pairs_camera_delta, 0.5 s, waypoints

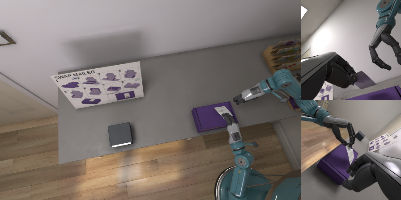R 492 9 944, 0 36 93, -98 17 -7, 22, tips 15 28 125, 21 65 126, 4 66 125. L 391 83 905, -15 -65 74, 38 65 65, 0, tips 16 -41 123, 21 -51 124, 4 -51 125. Base. Camera 1812, 0 -36 -93

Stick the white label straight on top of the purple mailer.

R: position x=-16 y=+7 z=+8 grip=-1 thumb thumb_x=+0 thumb_y=+0 thumb_z=+0 index index_x=+0 index_y=+1 index_z=+0 middle middle_x=+0 middle_y=+0 middle_z=+0 | L: position x=-4 y=+9 z=+29 rotation rx=+1.9 ry=+1.9 rz=-0.2 thumb thumb_x=+1 thumb_y=-4 thumb_z=-1 index index_x=+0 index_y=+5 index_z=-2 middle middle_x=+0 middle_y=+2 middle_z=-2 | base forward=+0 left=+0 turn_left=+0.0
